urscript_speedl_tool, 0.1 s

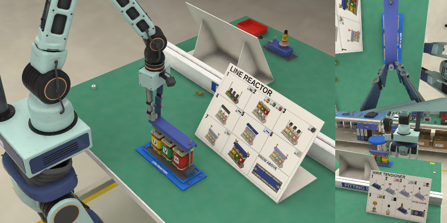R -38 998 1306, 0 100 0, -58 -1 -82, 28. Base. Camera 1165, 0 61 80, 100 0 0

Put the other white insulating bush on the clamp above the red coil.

speedl(in_tool([-0.003, -0.003, -0.075, 0.00, 0.00, 0.00]), a=5)
rq_move(203)
set_base([0.000, 0.000, 0.00])
